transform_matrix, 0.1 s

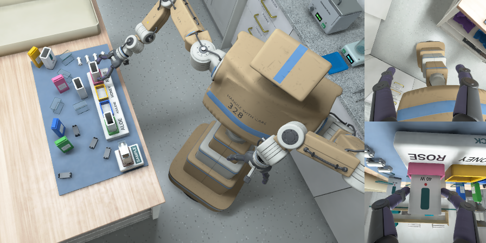R 193 -724 102, 67 -48 -57, 58 82 0, 64, tips 0 -40 146, 0 40 146. L 270 85 310, 0 0 -100, 0 -100 0, 126, tips 0 75 146, 0 -74 147. Base. Camera 649 -55 1269, -38 -15 -91, -56 83 10
right matrix: -0.465 0.576 0.672 0.193 0.325 0.817 -0.476 -0.724 -0.823 -0.003 -0.567 0.102; gripper: 0.064; thumb: 0.000 -0.040 0.146; index: 0.000 0.040 0.146
left matrix: 1.000 0.000 -0.003 0.270 0.000 -1.000 0.002 0.085 -0.003 -0.002 -1.000 0.310; gripper: 0.126; thumb: 0.000 0.075 0.146; index: 0.000 -0.074 0.147
base: 0.000 0.000 0.000

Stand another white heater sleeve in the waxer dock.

right matrix: -0.466 0.576 0.672 0.192 0.325 0.817 -0.476 -0.723 -0.823 -0.003 -0.568 0.102; gripper: 0.076; thumb: 0.000 -0.046 0.146; index: 0.000 0.046 0.146
left matrix: 1.000 0.000 -0.002 0.270 0.000 -1.000 0.002 0.085 -0.002 -0.002 -1.000 0.310
